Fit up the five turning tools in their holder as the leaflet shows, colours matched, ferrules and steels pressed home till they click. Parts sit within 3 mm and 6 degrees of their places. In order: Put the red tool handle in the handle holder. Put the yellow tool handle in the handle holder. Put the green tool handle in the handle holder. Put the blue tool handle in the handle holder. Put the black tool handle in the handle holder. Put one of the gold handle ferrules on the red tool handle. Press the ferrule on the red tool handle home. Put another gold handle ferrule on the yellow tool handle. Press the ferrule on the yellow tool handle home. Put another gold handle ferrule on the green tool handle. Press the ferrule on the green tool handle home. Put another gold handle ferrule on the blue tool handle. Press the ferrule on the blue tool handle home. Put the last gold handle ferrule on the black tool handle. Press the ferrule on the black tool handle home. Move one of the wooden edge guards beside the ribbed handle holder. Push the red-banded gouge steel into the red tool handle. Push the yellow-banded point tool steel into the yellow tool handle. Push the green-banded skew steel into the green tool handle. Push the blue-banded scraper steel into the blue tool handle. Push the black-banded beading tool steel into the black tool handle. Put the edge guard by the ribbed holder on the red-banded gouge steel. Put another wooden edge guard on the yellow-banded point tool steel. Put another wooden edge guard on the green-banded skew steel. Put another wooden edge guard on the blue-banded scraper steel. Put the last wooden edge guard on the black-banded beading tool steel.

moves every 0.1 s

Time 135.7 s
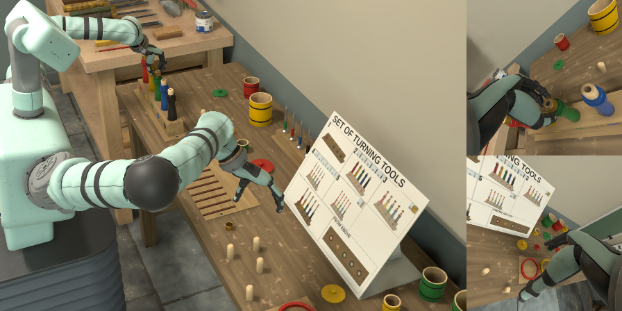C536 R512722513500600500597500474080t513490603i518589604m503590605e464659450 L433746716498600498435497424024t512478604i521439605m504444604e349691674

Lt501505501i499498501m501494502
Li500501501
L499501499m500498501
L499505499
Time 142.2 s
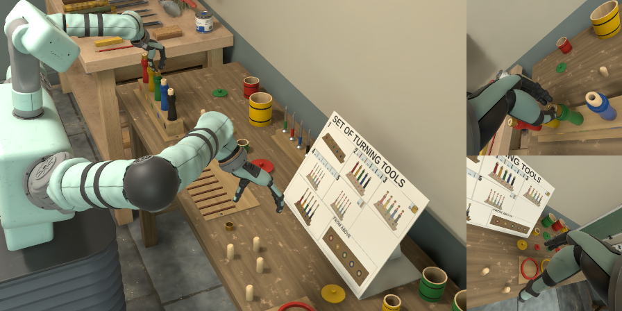C536 R512722513500600500596500474080t513490603i518589604m503590605e464659450 L434742716498600498435497424017t513474604i520447606m506440609e350690675

Lm500507497
Lm500506497
hold
L498499499501500500500t500504500i500496500m500497499
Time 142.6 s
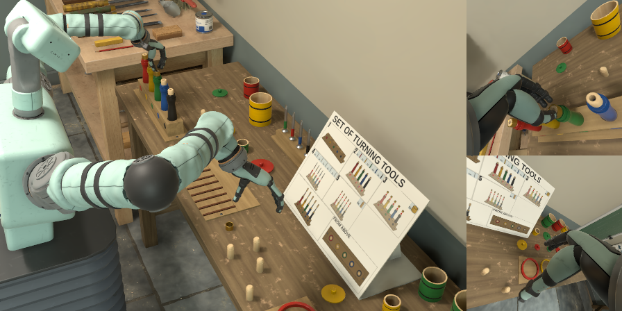C536 R512721513500600500597500474080t513490603i518589604m503590605e464659450 L434742716498600498435497424013t513474604i520448606m505447606e349690675

L497499499502500498500
L497499499502500498500
R499499499 Lt500502500
L499499498t500499500i500501500
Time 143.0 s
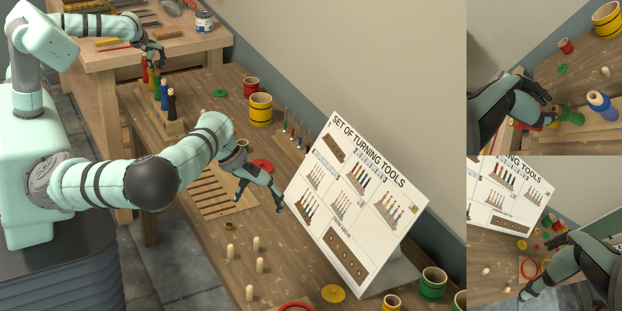C536 R512722513500600500597500474080t513490603i518589604m503590605e464659450 L434742716500600500435500424021t513477604i520444606m506444605e348689674

L499500499t501490498i499506499m500504499
L499500499t500497500i500503500m500502500
L499500499t500496499i500503499
Lt501487496i499507498m499507498
